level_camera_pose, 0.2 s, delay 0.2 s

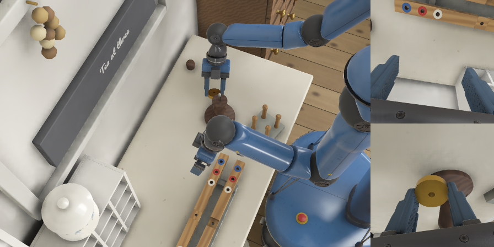R 11 1515 900, -7 88 -47, 100 4 -8, 44. L -30 1342 580, -22 97 10, -42 0 -91, 94. Base. Camera 2239, -5 89 46, 100 6 0
R503879475493588453600504492044 L492835395478597510458500409094 B500500500

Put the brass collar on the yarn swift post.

R491856471487596474589500455035
